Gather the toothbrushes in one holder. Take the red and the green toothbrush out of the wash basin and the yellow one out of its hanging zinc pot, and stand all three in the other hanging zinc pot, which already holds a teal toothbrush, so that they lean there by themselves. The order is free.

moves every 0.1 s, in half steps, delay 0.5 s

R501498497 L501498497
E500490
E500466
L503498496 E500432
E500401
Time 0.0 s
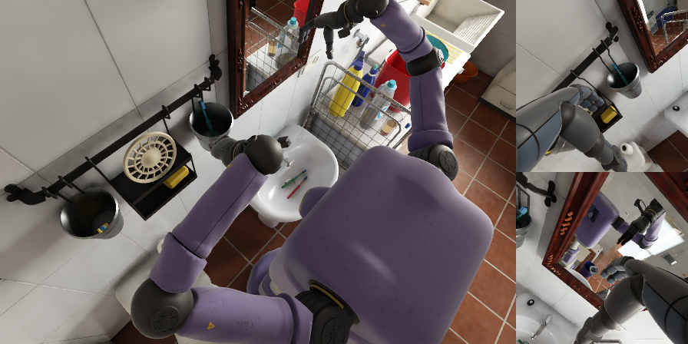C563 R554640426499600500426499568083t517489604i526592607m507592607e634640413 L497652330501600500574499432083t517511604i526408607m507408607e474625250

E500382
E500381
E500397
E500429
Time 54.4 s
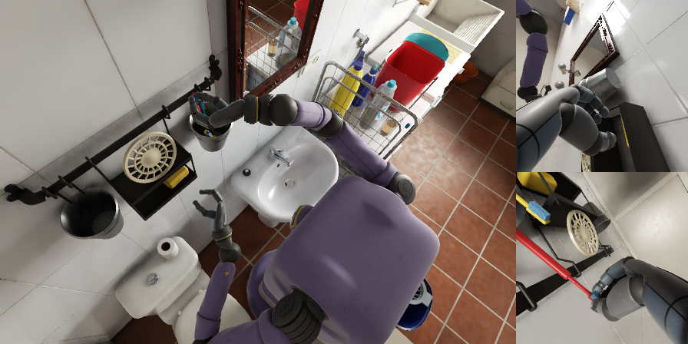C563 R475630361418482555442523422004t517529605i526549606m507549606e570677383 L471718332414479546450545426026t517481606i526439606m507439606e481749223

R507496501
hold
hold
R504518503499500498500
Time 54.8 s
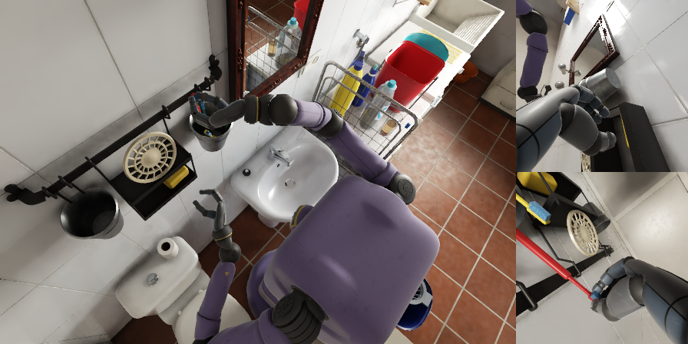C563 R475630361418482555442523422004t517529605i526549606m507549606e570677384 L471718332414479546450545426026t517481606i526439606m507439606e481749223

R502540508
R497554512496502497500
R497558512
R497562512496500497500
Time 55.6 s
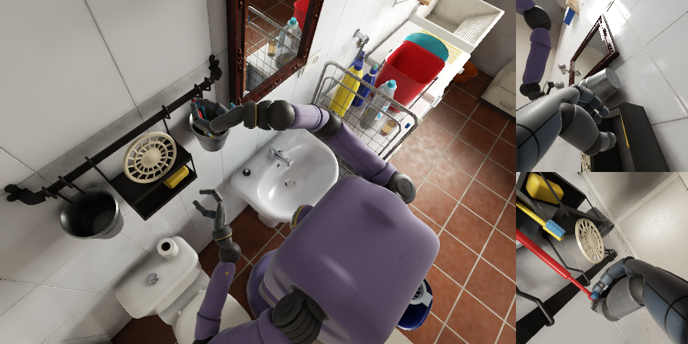C563 R474639363419484556442523422004t517529605i526549606m507549606e570682387 L471718332414479546450545426026t517481606i526439606m507439606e481749223

R499554512496500497500
R500542509496500497500
R502528504
R503514501
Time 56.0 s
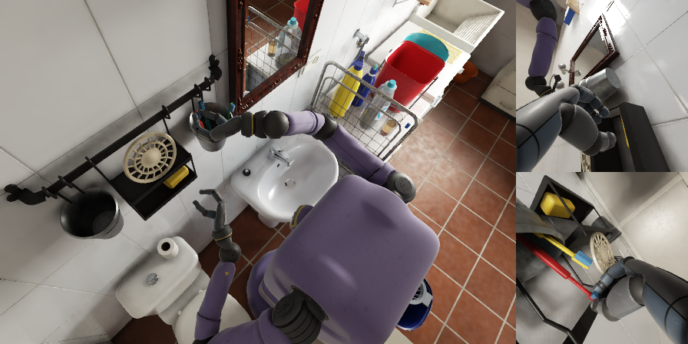C563 R473654366418487556442522421004t517529605i526549606m507549606e571692391 L471718332414479546450545426026t517481606i526439606m507439606e481749223

hold
hold
hold
Rt501507498i500495498m500497499
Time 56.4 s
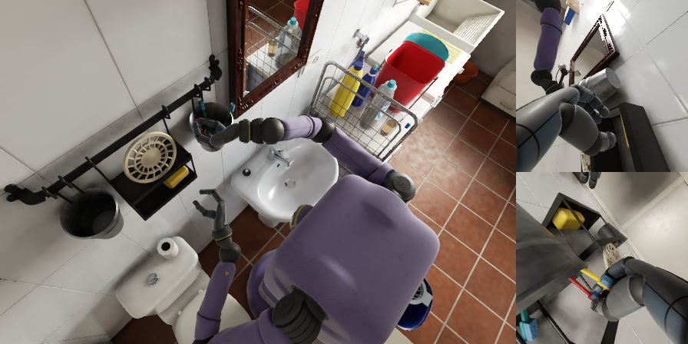C563 R472665368418490557443521421004t517529605i526549606m507549606e572700393 L471718332414479546450545426026t517481606i526439606m507439606e481749223

Rt501500500i500499500m500499500
Rt500498500i500502500m500502500
Rt500496500i500504500m500504500
Rt501491500i500511500m500511500
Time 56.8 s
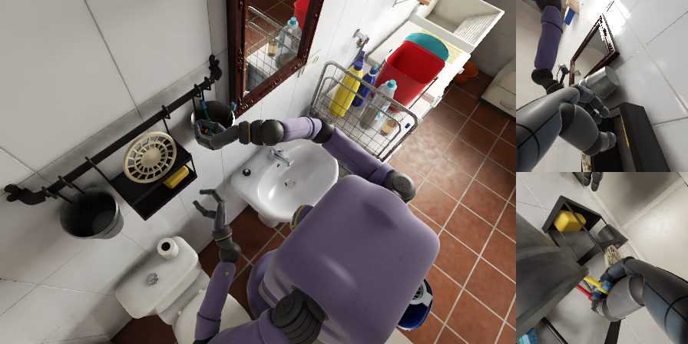C563 R472666368418490556443521421004t516529605i526549606m507549606e572702394 L471718332414479546450545426026t517481606i526439606m507439606e481749223

Rm500511500
Rt501495500m500507500
hold
R504496500i500501500
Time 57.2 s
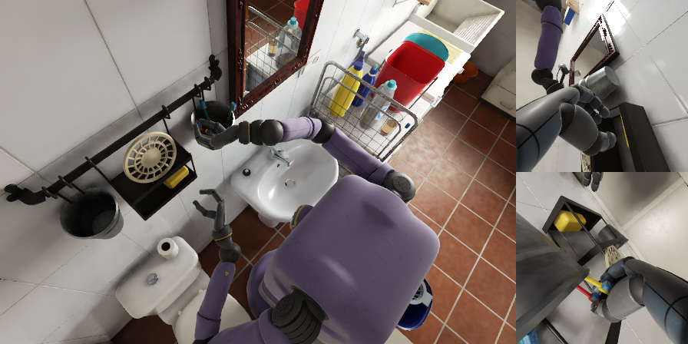C563 R472666368418490557443521421008t515526606i526550607m507550607e572702394 L471718332414479546450545426026t517481606i526439606m507439606e481749223

hold
R505488496
R506474484t500501500
R507458472
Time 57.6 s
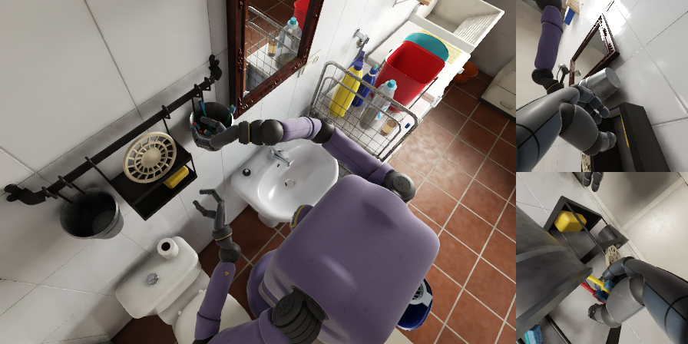C563 R472666368418490557443521421026t516519606i526560607m507560607e572702394 L471718332414479546450545426026t517481606i526439606m507439606e481749223

R509446464
R524446473
R550456493
R572472520498500501500
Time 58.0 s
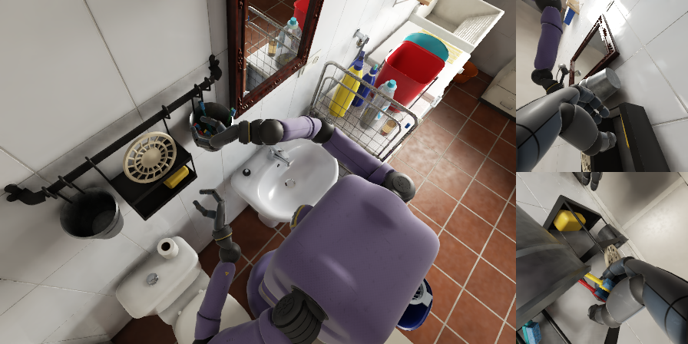C563 R472665367418490557443521421027t516519606i526561607m507561607e572701394 L471718332414479546450545426026t517481606i526439606m507439606e481749223

R587490542496500500500
R592504551496500500500
R593502548
R588498544
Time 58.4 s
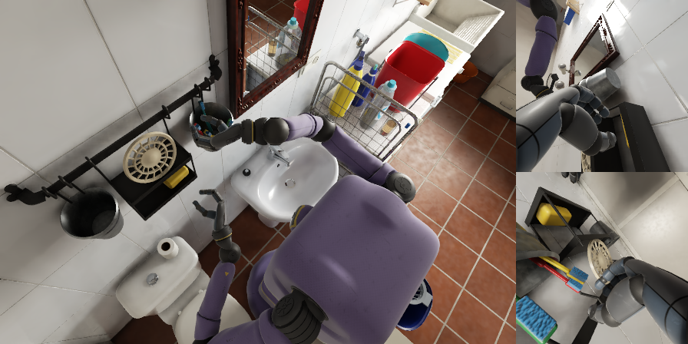C563 R475655361418490557443521421026t516520606i526561607m507561607e570694390 L470718332414479546450545426026t517481606i526439606m507439606e481749223

R578494537501500502500
R568494534
R556494528
R545494520
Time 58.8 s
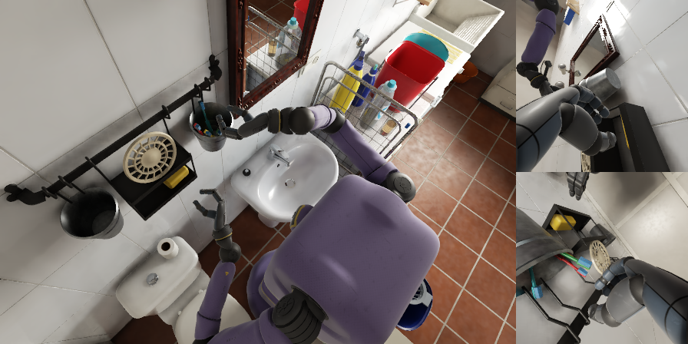C563 R493653370418491557443519420026t516520606i526561607m507561607e580695400 L471718333414479546450545426026t517481606i526439606m507439606e481749223

R533496513
R521496507
hold
hold
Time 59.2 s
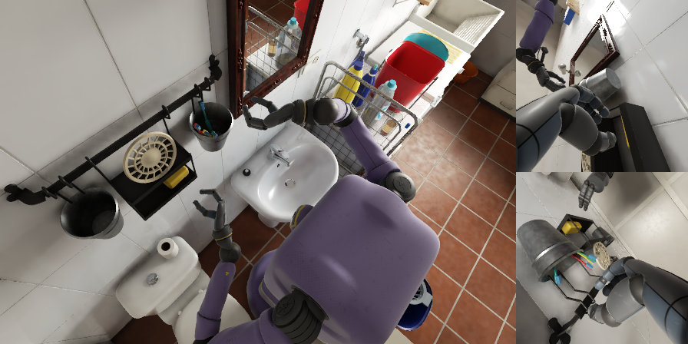C563 R509652378418490557443519420026t516520606i526561607m507561607e593698409 L471718332414479546450544426026t517481606i526439606m507439606e481749223

R502498499
hold
hold
hold
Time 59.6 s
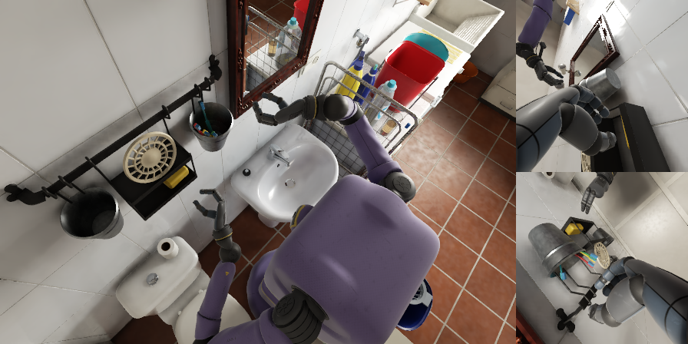C563 R515652381418490557443519420026t516520606i526561607m507561607e599699412 L471718333414479546450544426026t517481606i526439606m507439606e481749223

hold
hold
hold
hold
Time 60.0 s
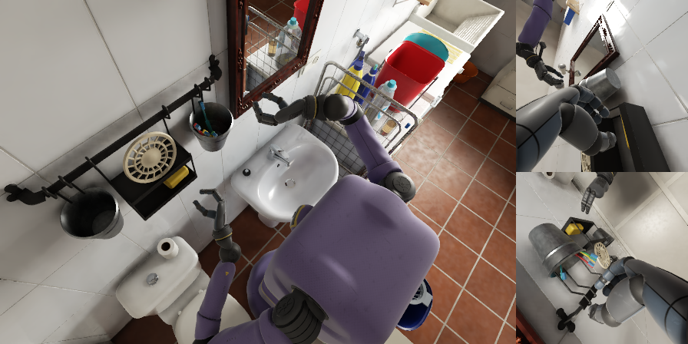C563 R515652381418491557443519420026t516520606i526561607m507561607e600699412 L471718333414479546450545426026t517481606i526439606m507439606e481749223

hold
hold
hold
hold
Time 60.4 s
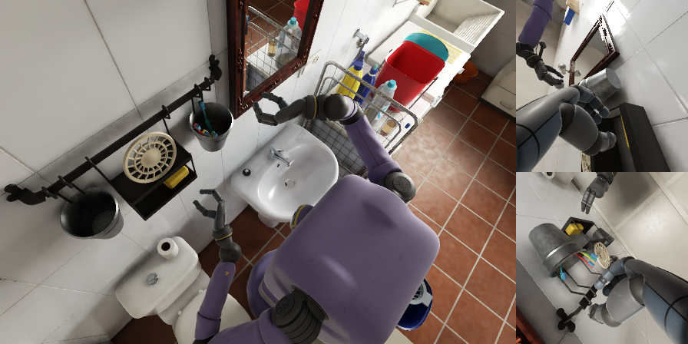C563 R515652381418491557443519420026t516520606i526561607m507561607e600699412 L471718333414479546450545426026t517481606i526439606m507439606e481749223

hold
hold
hold
hold
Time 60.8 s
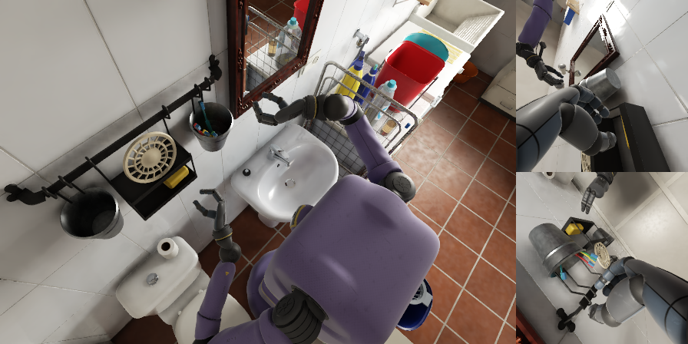C563 R515652381418491557443519420026t516520606i526561607m507561607e600699412 L471718333414479546450545426026t517481606i526439606m507439606e481749223

hold
hold
hold
hold
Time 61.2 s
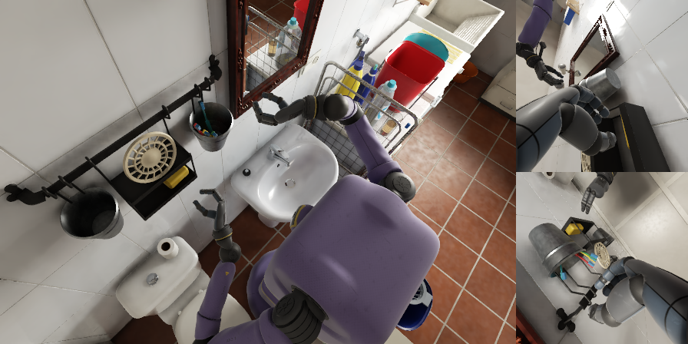C563 R515652381418491557443519420026t516520606i526561607m507561607e600699412 L471718333414479546450544426026t517481606i526439606m507439606e481749223

hold
hold
hold
hold
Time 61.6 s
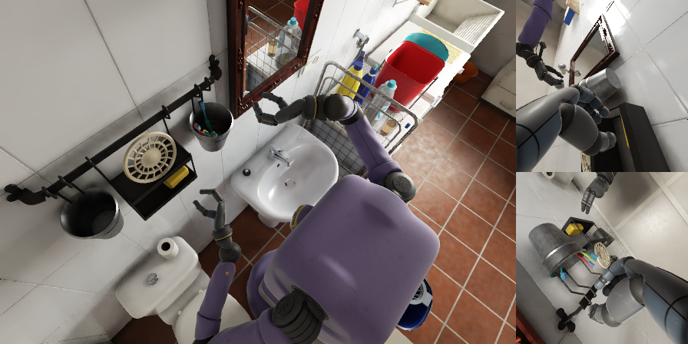C563 R515652381418491557443519420026t516520606i526561607m507561607e600699412 L471718333414479546450544426026t517481606i526439606m507439606e481749223

done
